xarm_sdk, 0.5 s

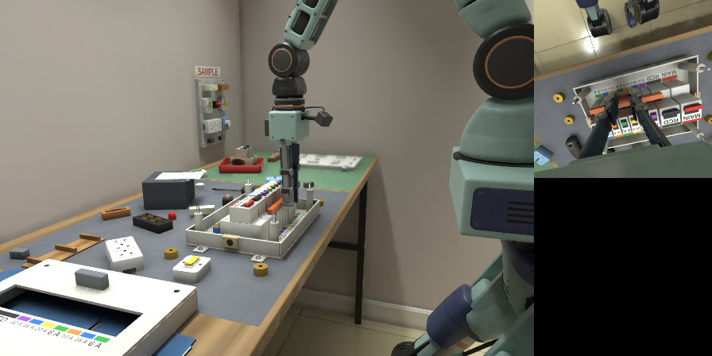R 413 -72 854, -1 0 -100, 0 100 0, 23. Base. Camera 157 722 1093, 35 -91 -23, -93 -36 -2
arm.set_servo_cartesian([413.1, -72.5, 853.8, 179.9, -0.4, 179.9])
arm.set_gripper_position(139)
base.move(0.0, 0.0, 0.0)

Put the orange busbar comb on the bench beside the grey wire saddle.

arm.set_servo_cartesian([412.4, -77.8, 878.0, 179.8, 0.1, 179.9])
arm.set_gripper_position(1)
base.move(0.0, -0.1, 0.0)
